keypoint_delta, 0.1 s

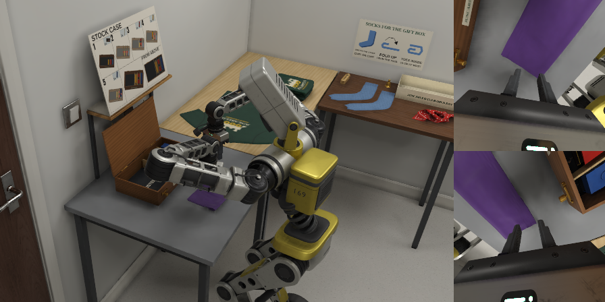R 17 1110 1657, 7 100 -3, -67 7 74, 35. L -13 1113 1431, 0 100 10, 99 1 -15, 35. Base. Camera 1199, 3 55 84, 100 -6 0

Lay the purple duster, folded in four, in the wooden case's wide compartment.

R468498484498498487520502502 L523496517493498529493499502 B500500500
